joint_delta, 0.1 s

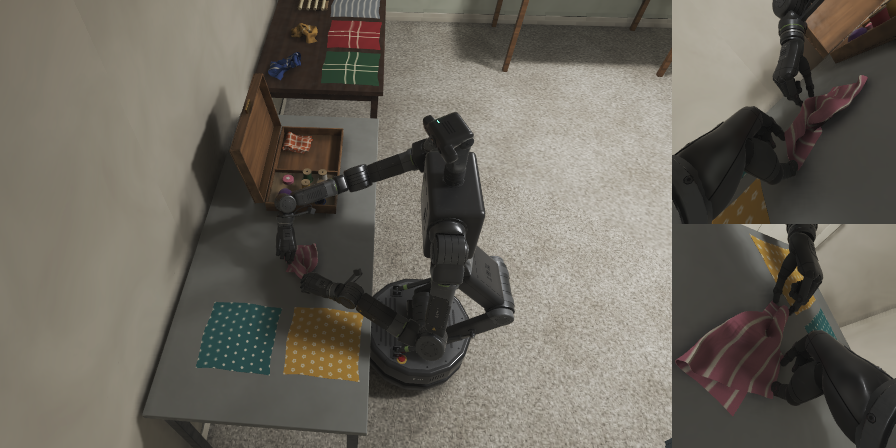R joints 62 1 -48 45 78 -74 -84, 572 46 830, 19 10 -98, -29 96 4, 16, tips 15 25 125, 15 69 126, 6 43 75, -10 40 66, -21 39 60. L joints 3 31 -16 115 30 -37 1, 477 170 828, 45 -22 -87, -78 38 -50, 22, tips 15 -21 124, 15 -72 126, 7 -44 74, -10 -40 66, -21 -39 59. Torso joints 292. Base. Camera 286 1060 2336, 6 -62 -78, -100 -7 -2

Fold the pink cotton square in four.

R493501518488523497466501t500499500i500500500m500500500r500500500l500500500 Lt500500500i500500500r500500500l500500500 B500500500
